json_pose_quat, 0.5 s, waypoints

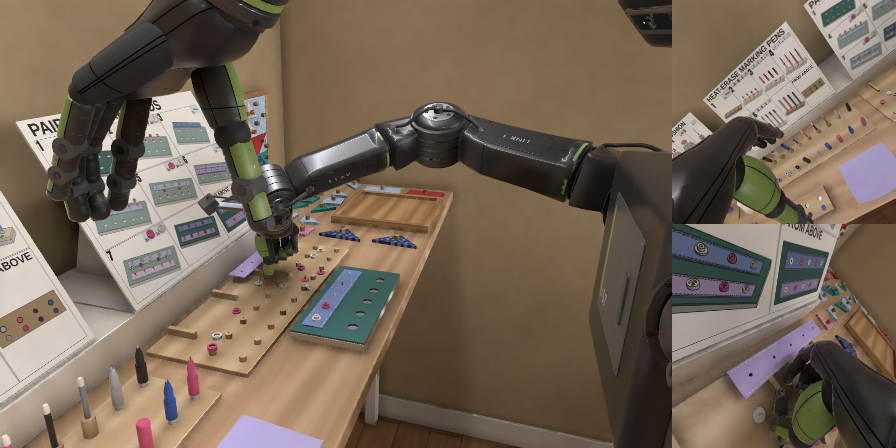R 627 -231 10, 0 0 -100, 40 -92 0, 7, tips 17 31 106, 18 63 108, 7 43 74, -10 40 66, -21 39 60. L 424 286 327, 0 0 -100, -100 0 0, 96, tips 15 12 123, 21 -106 124, 4 -106 125, -13 -107 122, -28 -104 102. Base. Camera 214 566 435, 31 -89 -34, -94 -33 0
{"right": {"position": [0.627, -0.231, 0.010], "rotation": [0.001, 0.979, 0.204, -0.002], "gripper": 0.007, "thumb": [0.017, 0.031, 0.106], "index": [0.018, 0.063, 0.108], "middle": [0.007, 0.043, 0.074], "ring": [-0.010, 0.040, 0.066], "little": [-0.021, 0.039, 0.060]}, "left": {"position": [0.424, 0.286, 0.327], "rotation": [0.001, 0.707, -0.707, 0.000], "gripper": 0.096, "thumb": [0.015, 0.012, 0.123], "index": [0.021, -0.106, 0.124], "middle": [0.004, -0.106, 0.125], "ring": [-0.013, -0.107, 0.122], "little": [-0.028, -0.104, 0.102]}, "base": [0.000, 0.000, 0.000]}

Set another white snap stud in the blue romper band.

{"right": {"position": [0.626, -0.232, 0.004], "rotation": [0.002, 0.977, 0.211, 0.000], "thumb": [0.017, 0.030, 0.107]}, "left": {"position": [0.424, 0.285, 0.327], "rotation": [0.000, 0.707, -0.707, 0.000]}}
